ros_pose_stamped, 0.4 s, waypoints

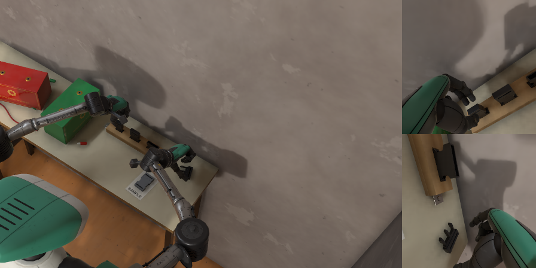R 666 -114 848, 19 -58 -79, 95 31 1, 54, tips 15 0 125, 15 93 125, 6 43 74, -10 40 66, -21 39 60. L 676 186 882, 0 1 -100, -100 1 0, 23, tips 15 -28 125, 24 -65 126, 6 -66 126, -10 -40 66, -22 -39 60. Camera -225 -524 2455, 53 23 -82, 51 -86 9
right_pose: {position: {x: 0.6657, y: -0.1143, z: 0.8484}, orientation: {x: 0.559, y: 0.763, z: -0.188, w: 0.264}}
right_gripper: {position: 0.0536}
right_thumb: {thumb_x: 0.0149, thumb_y: -0.0003, thumb_z: 0.1245}
right_index: {index_x: 0.0149, index_y: 0.0934, index_z: 0.1255}
right_middle: {middle_x: 0.0061, middle_y: 0.0431, middle_z: 0.0740}
right_ring: {ring_x: -0.0098, ring_y: 0.0401, ring_z: 0.0659}
right_little: {little_x: -0.0210, little_y: 0.0391, little_z: 0.0600}
left_pose: {position: {x: 0.6759, y: 0.1856, z: 0.8822}, orientation: {x: -0.702, y: 0.712, z: 0.002, w: 0.002}}
left_gripper: {position: 0.0228}
left_thumb: {thumb_x: 0.0152, thumb_y: -0.0278, thumb_z: 0.1246}
left_index: {index_x: 0.0242, index_y: -0.0655, index_z: 0.1258}
left_middle: {middle_x: 0.0061, middle_y: -0.0658, middle_z: 0.1257}
left_ring: {ring_x: -0.0097, ring_y: -0.0404, ring_z: 0.0662}
left_little: {little_x: -0.0215, little_y: -0.0387, little_z: 0.0595}

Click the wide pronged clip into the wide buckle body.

right_pose: {position: {x: 0.6654, y: -0.1142, z: 0.8484}, orientation: {x: 0.559, y: 0.763, z: -0.188, w: 0.264}}
right_gripper: {position: 0.0539}
right_thumb: {thumb_x: 0.0150, thumb_y: -0.0009, thumb_z: 0.1245}
right_index: {index_x: 0.0149, index_y: 0.0936, index_z: 0.1255}
right_middle: {middle_x: 0.0061, middle_y: 0.0432, middle_z: 0.0741}
right_ring: {ring_x: -0.0100, ring_y: 0.0400, ring_z: 0.0653}
right_little: {little_x: -0.0206, little_y: 0.0391, little_z: 0.0600}
left_pose: {position: {x: 0.6769, y: 0.1855, z: 0.8724}, orientation: {x: -0.702, y: 0.712, z: 0.001, w: 0.003}}
left_gripper: {position: 0.0226}
left_thumb: {thumb_x: 0.0154, thumb_y: -0.0278, thumb_z: 0.1247}
left_index: {index_x: 0.0241, index_y: -0.0659, index_z: 0.1257}
left_middle: {middle_x: 0.0060, middle_y: -0.0660, middle_z: 0.1256}
left_ring: {ring_x: -0.0097, ring_y: -0.0404, ring_z: 0.0658}
left_little: {little_x: -0.0211, little_y: -0.0392, little_z: 0.0592}
